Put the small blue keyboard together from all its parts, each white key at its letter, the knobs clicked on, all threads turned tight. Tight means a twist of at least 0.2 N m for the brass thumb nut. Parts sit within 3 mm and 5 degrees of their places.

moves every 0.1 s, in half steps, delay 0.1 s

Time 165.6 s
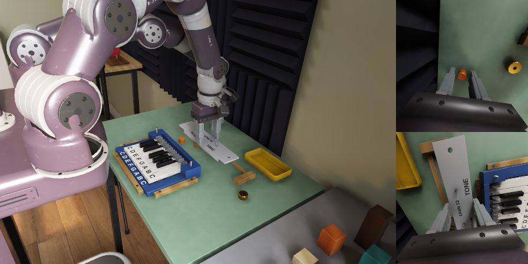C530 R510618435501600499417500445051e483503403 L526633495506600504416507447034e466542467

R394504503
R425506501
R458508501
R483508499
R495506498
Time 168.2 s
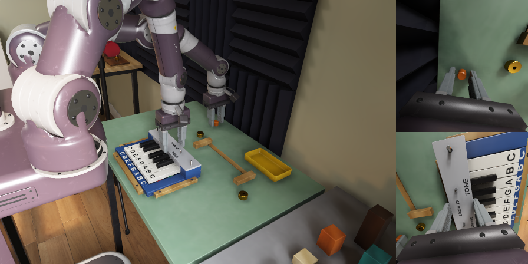C530 R487626435500600499416500446051e473505409 L525633495506600504416507447034e466543467

L498498499
L498498499
R498494499 L498496499
R498490499 L498492499
R498482499 L499474497
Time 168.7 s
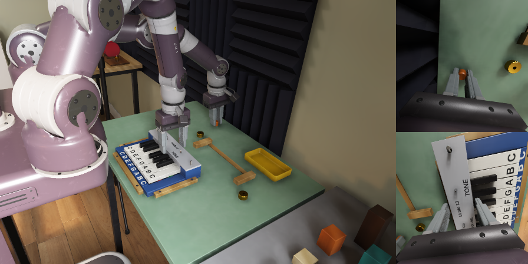C530 R487626435500600499416500446060e473505409 L526633495506600504416507447019e466543467

R499470497 L499452497
R505468494 L497432497
R515476485 L497418497500502500500
R536488468 L486422487501512503500
R564496445 L472436470500526504500
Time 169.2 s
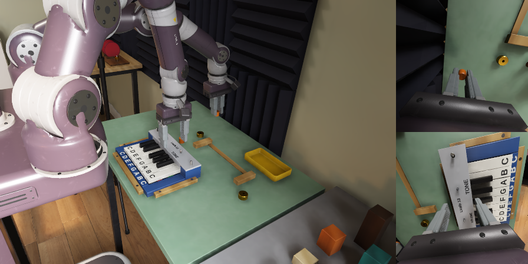C530 R488620434500600499416500446060e473500406 L525619495507600504415508447019e465532467

R585498426500502500480 L450456445499548508500
R596498418 L430478421497570512500
R599498415 L414492407497584512500
R600498413 L408496402499590508500
R600498413499502497500 L408498402498590505500
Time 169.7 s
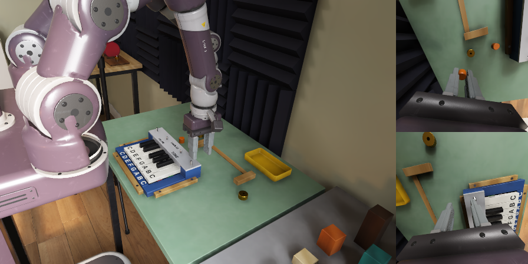C530 R510619416499600500416499446040e487500394 L512610480502600502400502494019e457512458

R599500415 L408500402498592505500
R589504424 L409500405498590504500
R572514436 L414500409499586502500
R548520456 L429502424499570502500
R524526480 L449506447498550504500
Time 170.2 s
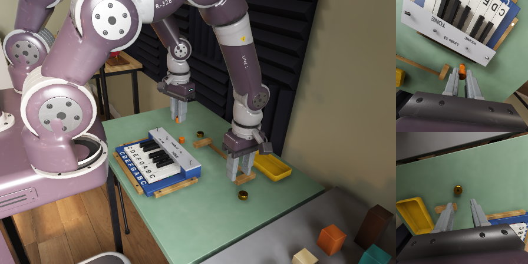C530 R534621396499600500415499447040e501504380 L488610454501600501428500569019e446498445

R509524495 L469510471497528503500
L485510489497512501500
R498504499
L498500499
hold
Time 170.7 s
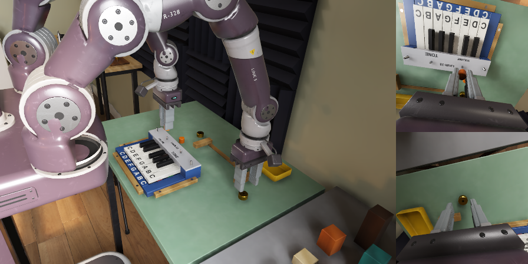C530 R538626393500600500415500447040e504508379 L482612447500600500447500585019e443496441

hold
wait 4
R497496501 L497500501
hold
R497498501
hold
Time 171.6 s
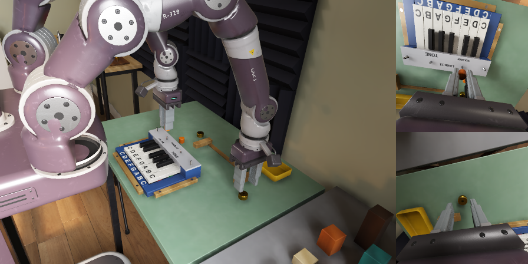C530 R538626393500600500415500447040e504508379 L482612447500600500447500585019e444496441

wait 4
R497502501 L497502501
R497510501 L497508501499500497500
R496524500 L497516501497500497500
R496534498 L497524501495500496500
R498536499 L498528499495500496500
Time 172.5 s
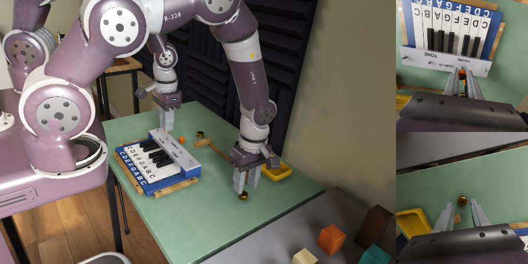C530 R537629393500600500415500447040e505510380 L482614447501600499447501585019e444498442

R498532499 L498528499495500496500
R496520500 L497524501
R497508501 L497520501
L498516499
L498514499
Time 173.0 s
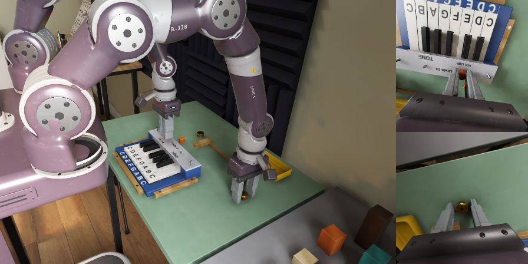C530 R537636393500600500415500447040e508516381 L482621447503600496447505585019e448502444

L498516499
hold
hold
L498514499
R500498500 L498510499
L498506499
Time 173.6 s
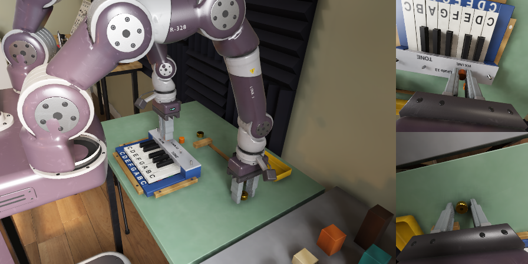C530 R537636393500600500415500447040e508516381 L482622447503600496447505585019e448503444

hold
L498504499
hold
hold
L498504499498500499514
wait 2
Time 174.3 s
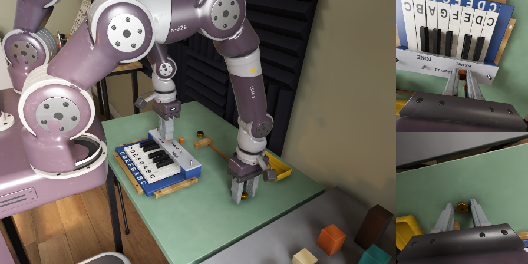C530 R537636393500600500415500447040e508516381 L482622447503600496447505585028e448503444

hold
L498496499500500500500
L497492501502500501500
L497480501504500502500
L497464501505500504500
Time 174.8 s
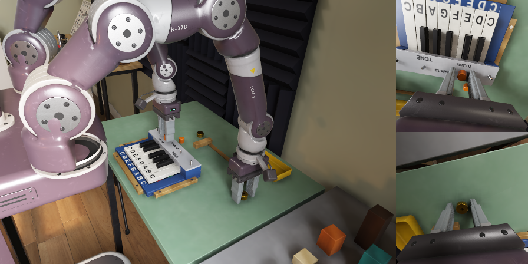C530 R537636393500600500415500447040e508516381 L482622447503600496447505585033e448503444

L501460507506500505500
L510472517
L526486536
L544498559501500503500
L549512561
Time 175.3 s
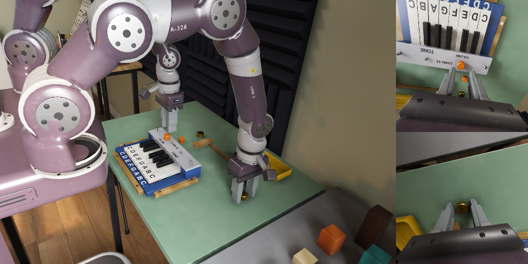C530 R537636393500600500415500447040e508516381 L484615451500600500447500585033e446499444

L538530548
L520540529501500498500
L508538512
L499528502
L498516499
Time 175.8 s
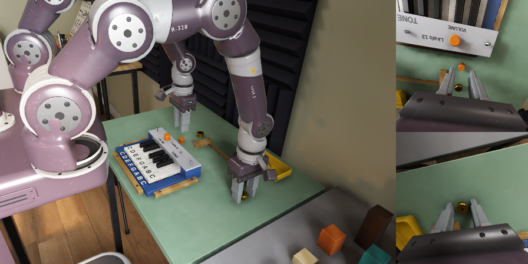C530 R537636393500600500415500447040e508515381 L493622462499600500447500585033e454508451

hold
hold
hold
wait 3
L498504499
L498510499
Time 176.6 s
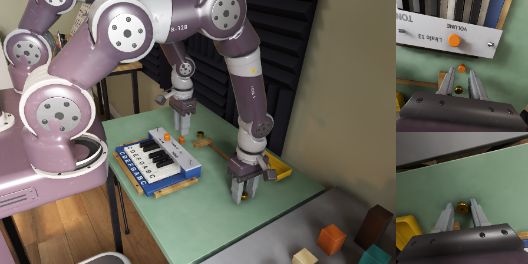C530 R537636393500600500415500447040e508516381 L493624462500600500447500585033e454510451

L498524499
L497534501
L497534501
L497526501
L498514499
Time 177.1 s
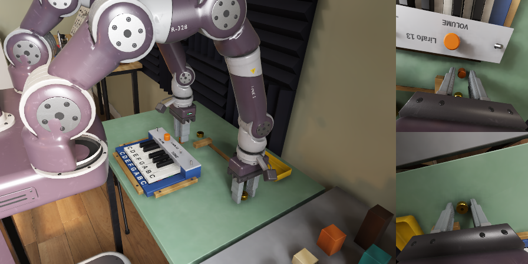C530 R537636393500600500415500447040e508516381 L493632462500600500447500585033e457515452

hold
hold
hold
L497498501500500500467
hold
hold
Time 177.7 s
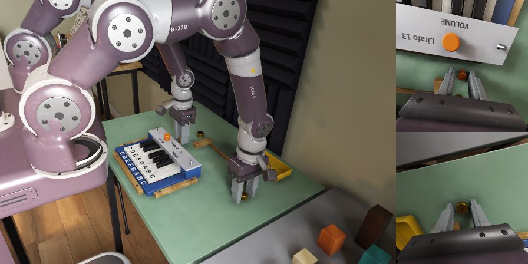C530 R537636393500600500415500447040e508516381 L493633462500600500447500585021e458516452

hold
L498496499
L500492500
L500476500
L498454499
L496432498
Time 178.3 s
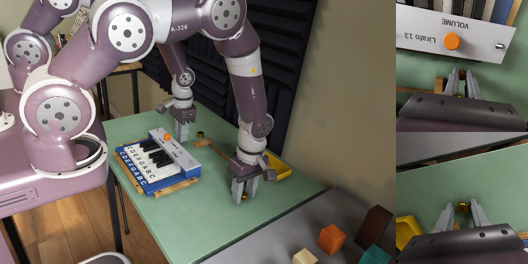C530 R537636393500600500415500447040e508516381 L493631462500600500447500585019e457515452

L496420498
L498422486
L499436462
L500458432
L501478400
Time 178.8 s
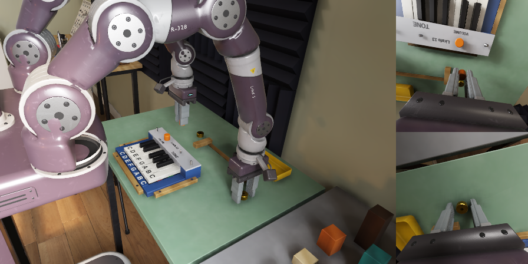C530 R537636393500600500415500447040e508516381 L493613458500600501447500585019e450502447

L501492384
L499500385
L497504409
L497508444
L499510473
